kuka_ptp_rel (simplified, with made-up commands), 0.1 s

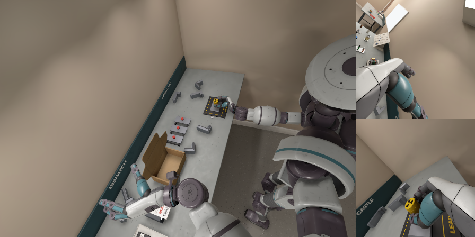R joints 2 29 -17 110 -39 -52 149, 648 -326 48, 91 24 -34, 25 -97 -2, 32, tips 20 31 153, 33 83 155, 8 84 154. L joints 78 114 -57 136 -150 62 -11, 497 610 621, 99 -5 -14, -4 -99 10, 119, tips 21 14 152, 30 -130 154, 6 -130 154. Torso joints 566. Base. Camera 135 607 1204, 47 -43 -77, -80 -58 -17

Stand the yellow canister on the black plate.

R: PTP_REL {A1 -0.02, A2 -0.03, A3 -0.06, A4 -0.13, A5 -0.18, A6 0.09, A7 0.19}
R: GRIP(17.5)
L: PTP_REL {A1 0.02, A2 -0.01, A3 0.06, A4 0.01, A5 0.03, A6 0.04, A7 -0.02}
